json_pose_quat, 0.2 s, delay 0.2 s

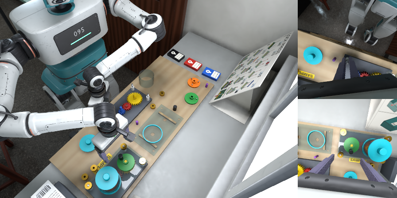R 511 -176 105, 1 0 -100, 8 -100 0, 106. L 323 -85 49, 0 0 -100, -54 84 0, 14. Base. Camera 820 -324 909, -38 42 -82, 73 68 0
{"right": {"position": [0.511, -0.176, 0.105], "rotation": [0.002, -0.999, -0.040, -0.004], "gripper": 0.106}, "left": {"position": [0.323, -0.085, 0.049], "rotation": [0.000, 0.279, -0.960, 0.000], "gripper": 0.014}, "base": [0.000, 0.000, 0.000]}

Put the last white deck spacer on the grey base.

{"left": {"position": [0.323, -0.085, 0.046], "gripper": 0.026}}
